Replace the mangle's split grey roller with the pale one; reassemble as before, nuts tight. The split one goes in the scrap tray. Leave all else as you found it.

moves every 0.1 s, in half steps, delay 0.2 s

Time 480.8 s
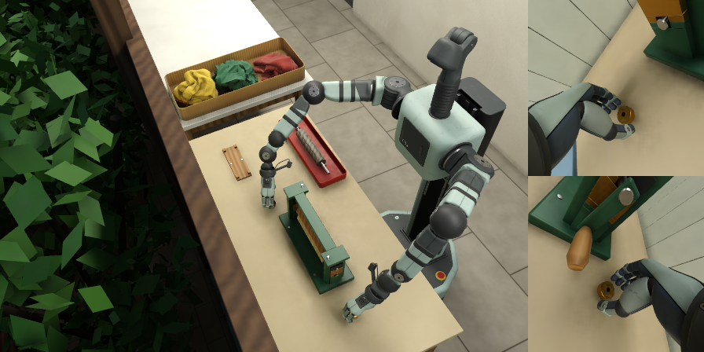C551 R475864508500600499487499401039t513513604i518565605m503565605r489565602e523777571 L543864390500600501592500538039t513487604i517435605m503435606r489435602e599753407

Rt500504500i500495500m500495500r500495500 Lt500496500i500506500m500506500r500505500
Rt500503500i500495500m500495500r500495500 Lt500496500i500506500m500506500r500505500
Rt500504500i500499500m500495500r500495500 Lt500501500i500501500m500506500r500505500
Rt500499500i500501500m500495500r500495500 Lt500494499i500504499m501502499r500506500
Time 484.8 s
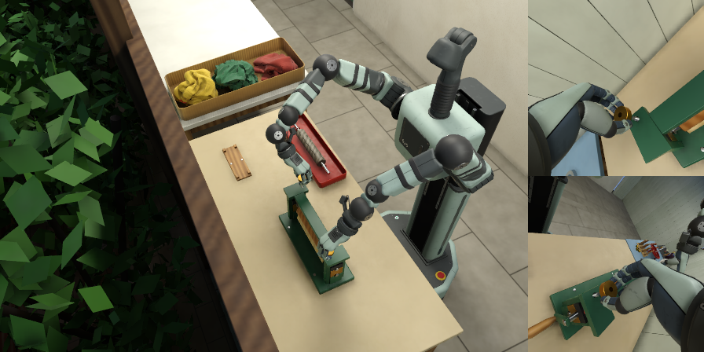C551 R506810494501600499574499433023t512521604i518557605m504555605r489551602e533741561 L523809420500600500589500546023t514480605i518444605m503444606r489450602e603719438

hold
hold
R500512500498500499500 L500512500497500500500
R498524499 L499526502
R498526499500500497500 L499528502497500500500
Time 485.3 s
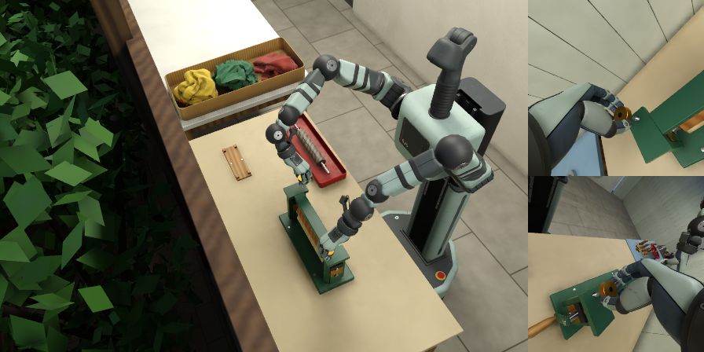C551 R506810494501600499574499433023t512521604i518557605m504555605r489551602e533741561 L523809420500600500589500546023t514480605i518444605m503444606r489450602e603719438

R498520499 L500520500
R503514500 L503514500498498499500
R504510501 L503510500
L503506502500500500500
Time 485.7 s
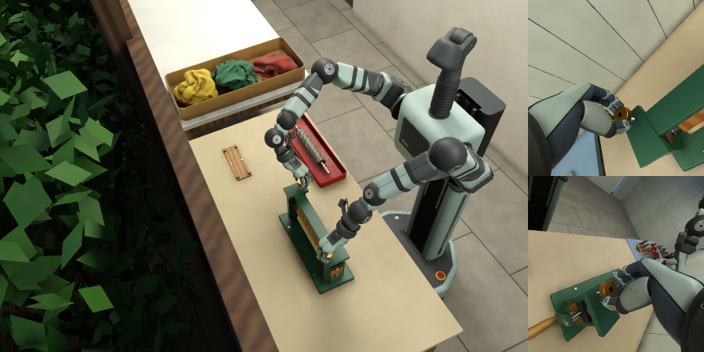C551 R505815494503600498574497433023t512521604i518557605m504555605r489551602e531744560 L522814420499600499589501546023t514480605i518444605m503444606r489450602e600721438

hold
R502500501
hold
Rt503516496m500495498 L502498501
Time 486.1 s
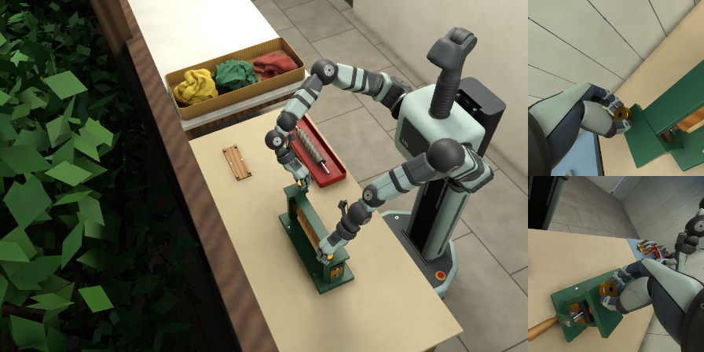C551 R505816494503600498574497433023t512521604i518557605m504555605r489551602e531744559 L522816420500600498588501547023t514480605i518444605m503444606r489450602e599721438

R502500501 L502500501
R502502501500498500500t502512497i500491498m500496499 L502504501500498500500t500487497i499507499m501506498
R502502504500486503500t500504499i500497499m500499500 L504502501502486501500t500496499i500502499m500502499
R502498507501472506500t499500500i500500499m500501500 L506498502504472501500t500501500i500499500m500499500
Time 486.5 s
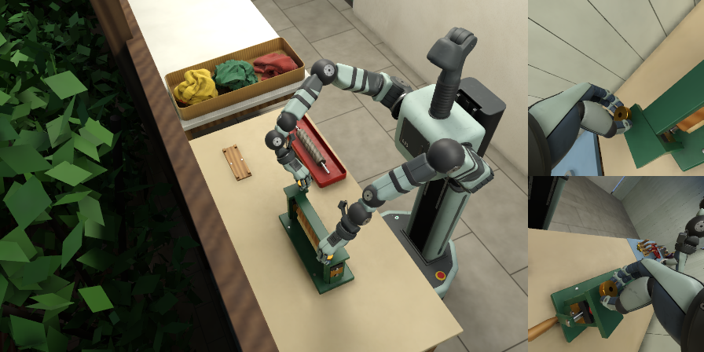C551 R505817494503600498574497433023t513521604i518558605m503555605r489551602e531745559 L522816419500600498588501547023t514480605i518444605m503444606r489450602e598722438

R504498508502464504500t499499500i499500500r500501500 L506498502503464500500r500499500
R502498507502464501500t499498500m501501500r500502500 L504498501500464500500t501501500m500500499r500498500
R504498505500464500500i500499500 L505498504500464500500t501501500i499500500
R504498505500462500500t500496500i501501500m501502500r500504500 L504498505500464500500t501503500i500498500m500497500r500496500
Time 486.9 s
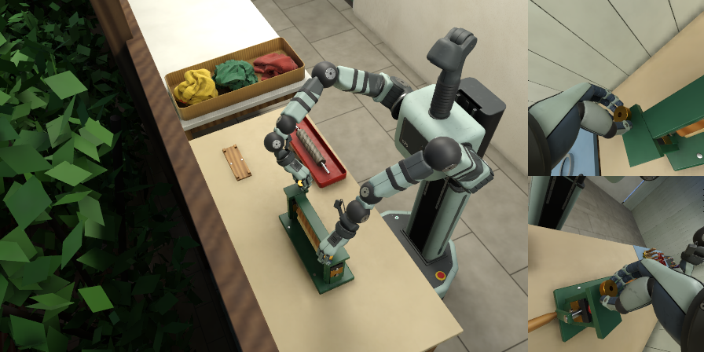C551 R505817494500600499584499446026t513520604i517561605m503557606r489551602e531744555 L522816420500600501580500560027t513481605i519442605m503442606r489450602e597722441

R504498505500462500500t500494500i501505499m500507499r500508500 L502498504500464500500t500506500i500494500m500492500r500491500
R502498504500466500500t500493500i501507499m500510499r500512500 L502498504500466500500t499507500i499491499m500490500r500486500
R502500501500478500500i500505499r500511500 L500498503500478500500t499504500m500494500r500488500
Ri500502500m500503500 Li499497500r500492500
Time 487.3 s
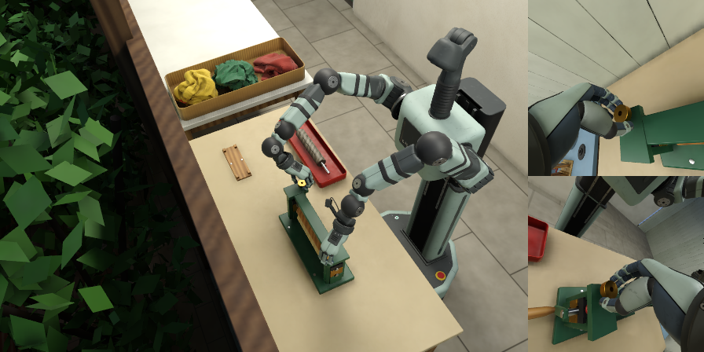C551 R505817494500600499595499470032t513517604i518563606m504561606r489556602e532745547 L523816420500600500561500579033t514484605i519439606m503439606r489445602e592723447

Ri500499500m500499500
hold
Li500501500m500501500
R503498502
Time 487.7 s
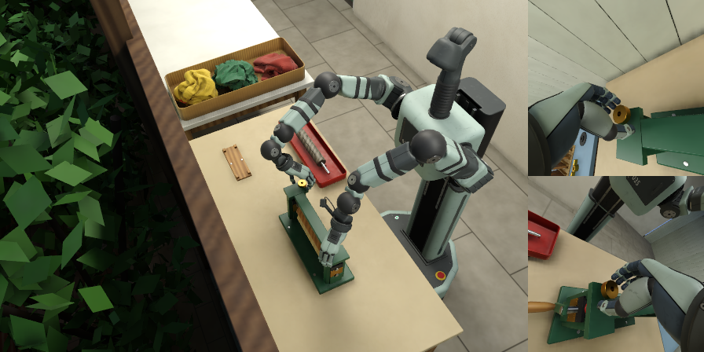C551 R505817494501600499598499479043t513512604i518567605m504568605r489566602e532746544 L523816420500600500553500585043t513488605i517432605m503433606r489433602e590724449

R511498505 L503500490
R527500510502500501500 L504500468498500499500
R535500513 L502500457
R535498510 L500500460
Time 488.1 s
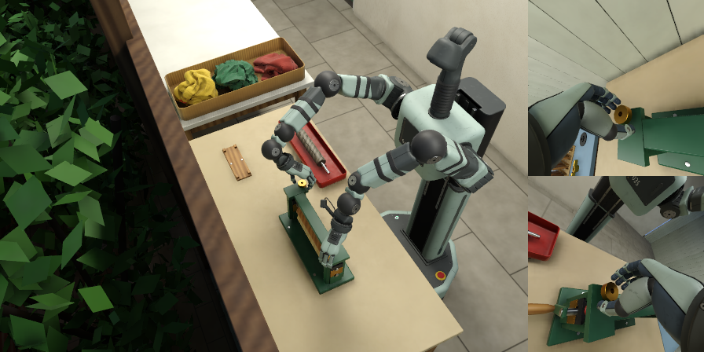C551 R506817494501600499598499479042t513512604i518566605m504567605r489567602e533745545 L523816419500600500553500585042t513488605i517433605m503433606r489433602e591724448

R531498505 L489498467500500500500
R529500494t500504500 L478498476t500492500
R523500485t499504500 L469498487t503490500
R518500479 L465498504t506489500
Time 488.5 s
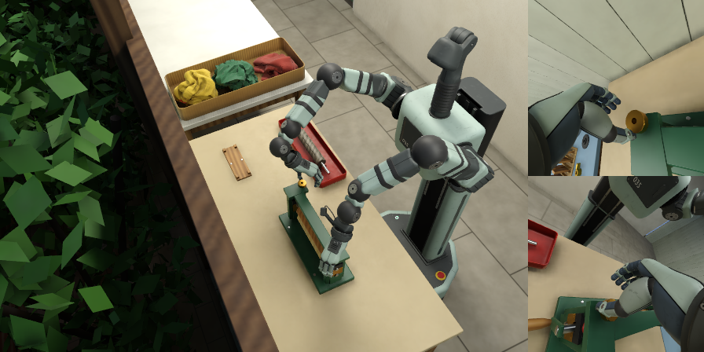C551 R512817497500600500598500479045t513509604i518566605m504567605r489567602e535740548 L522816412501600500553500585049t510495604i517433605m503433606r489433602e590725444

R510500473t495505500 L469500519t510491500
R501500471t491505500 L478502533t511496500
R491500471t488503500 L493502537t510503501
R483500475t487497500 L508504536t507507501
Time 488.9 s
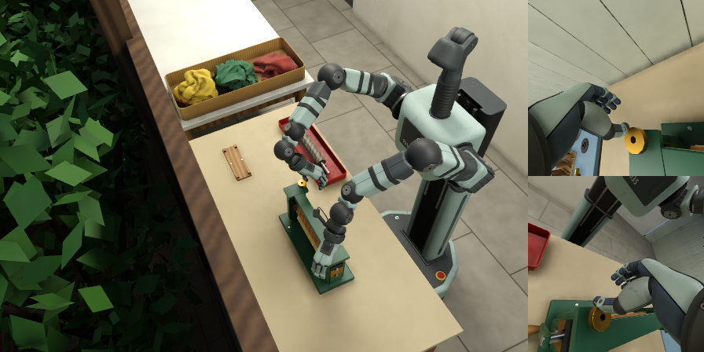C551 R516817493500600500598500478039t521515604i518566605m504567605r489567602e535740547 L516816411500600500553500585033t509479603i517433605m503433606r489433602e587728445

R475502484t488492500 L521502528t504510502
R472502497t492489500 L531502518t500511501
R474500508t496488500 L534500505t497511501
R481498516t502493500 L534498490t494508500
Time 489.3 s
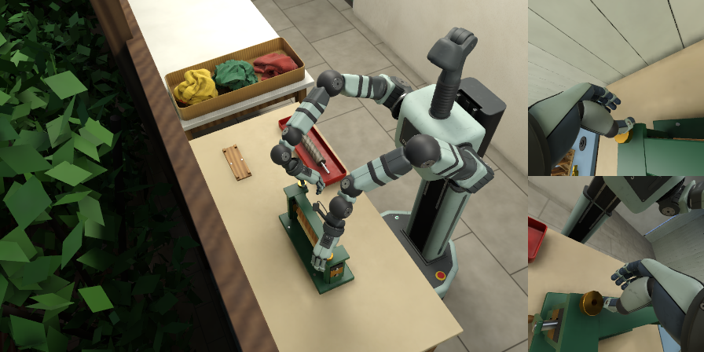C551 R512817488500600500598500479035t508519604i518566605m504567605r489567602e534743543 L517816417500600500553500585036t520482604i517433605m503433606r489433602e587727448

R487498521t506498500 L525496479t493504500
R495498526t506501500 L514498471t493501500
R505498526 L500498470t494498500
R514500525t504503500 L487500473t496495500
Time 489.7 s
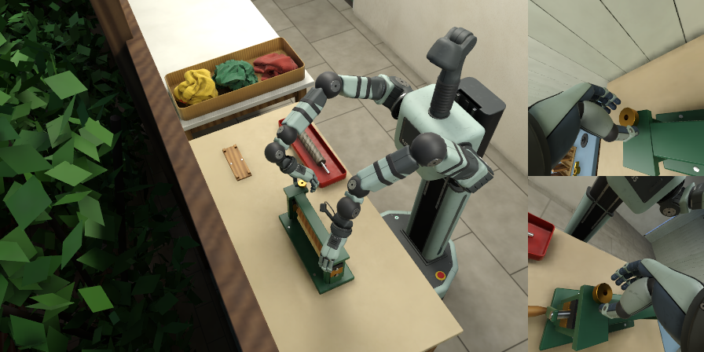C551 R508817492500600499598500479044t509510604i518566605m504567605r489567602e533745543 L523817415501600500554500584049t516495604i517433605m503433606r489433602e590724446

R523500519t503504501 L480498483t499492500
R530500510t503505501 L473498493t502490500
R531498498t502506500 L469498505t505489501
R528498486t500506500 L470500517t509491501
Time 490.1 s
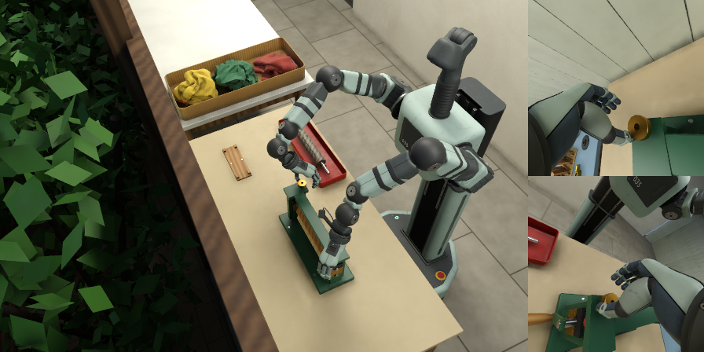C551 R511817496500600500598500479045t513509604i518566605m504567605r489567602e534742547 L520817410501600500553499585049t506495604i517433605m503433606r489433602e589726444

R521500478t498507500 L479500529t511495501
R511500471t495507500 L488502536t512500501
R501500468t491505500 L503502537t509506501
R488500469t489501499 L516504532t506509501
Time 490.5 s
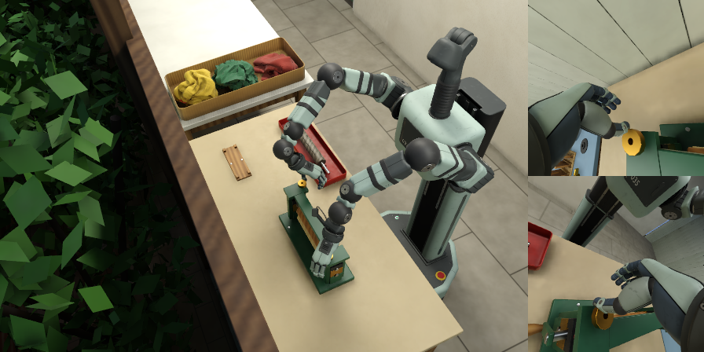C551 R515817494500600500598500478041t521513605i518566605m504567605r489567602e535740547 L515816412500600500553500585032t510478604i517433605m503433606r489433602e586728446

R478500476t488496500 L525504521t502510501
R469502488t489490500 L527500507t499508500
R469502502t492487501 L527500497t497506500
R474502515t496486501 L525498489t495503500
